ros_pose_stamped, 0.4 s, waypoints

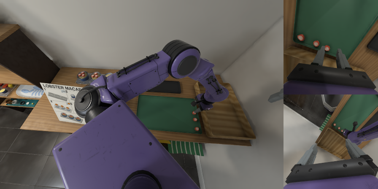R 468 -161 1278, 0 0 -100, 0 100 0, 94. L 533 -12 905, -1 1 -100, 55 84 0, 38. Base. Head 49 60. Camera 94 49 1518, 33 37 -87, 75 -66 0
right_pose: {position: {x: 0.4676, y: -0.1608, z: 1.2778}, orientation: {x: -0.001, y: 1.000, z: 0.000, w: 0.001}}
right_gripper: {position: 0.0940}
left_pose: {position: {x: 0.5328, y: -0.0121, z: 0.9050}, orientation: {x: -0.287, y: -0.958, z: -0.001, w: 0.006}}
left_gripper: {position: 0.0384}
base: {forward: 0.0000, left: 0.0000, turn_left: 0.000}
head: {pan: 0.849, tilt: 1.050}

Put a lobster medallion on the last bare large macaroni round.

right_pose: {position: {x: 0.4676, y: -0.1606, z: 1.2777}, orientation: {x: -0.001, y: 1.000, z: 0.000, w: 0.000}}
left_pose: {position: {x: 0.5434, y: -0.0329, z: 0.8709}, orientation: {x: -0.308, y: -0.952, z: 0.000, w: 0.002}}
head: {pan: 0.846, tilt: 1.049}
